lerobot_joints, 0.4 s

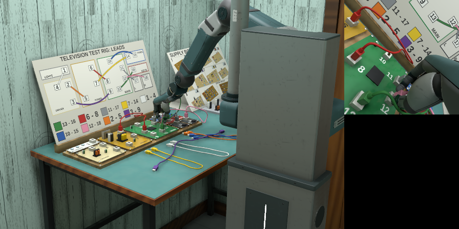R joints -79 63 82 -6 -11, 185 669 53, 13 6 -99, 4 100 7, 0, tips 14 38 124, 16 62 125, 6 45 63. Torso joints 694. Base. Camera -1268 -562 698, 74 60 -31, 63 -78 0
{"j1.pos": -78.7, "j2.pos": 62.5, "j3.pos": 82.4, "j4.pos": -6.3, "j5.pos": -11.4, "grip.pos": 0, "thumb_x.pos": 13.7, "thumb_y.pos": 38.5, "thumb_z.pos": 123.9, "index_x.pos": 16.3, "index_y.pos": 61.7, "index_z.pos": 124.7, "middle_x.pos": 6.3, "middle_y.pos": 45.2, "middle_z.pos": 62.7, "t1.pos": 694.5, "forward.pos": 0.0, "left.pos": 0.0, "turn_left.pos": 0.0}

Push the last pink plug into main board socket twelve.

{"j1.pos": -78.3, "j2.pos": 63.0, "j3.pos": 81.7, "j4.pos": -5.6, "j5.pos": -2.3, "grip.pos": 0, "thumb_x.pos": 16.6, "thumb_y.pos": 51.5, "thumb_z.pos": 119.9, "index_x.pos": 17.6, "index_y.pos": 49.9, "index_z.pos": 121.8, "middle_x.pos": 6.3, "middle_y.pos": 45.2, "middle_z.pos": 62.8, "t1.pos": 694.3, "forward.pos": 0.0, "left.pos": 0.0, "turn_left.pos": 0.0}
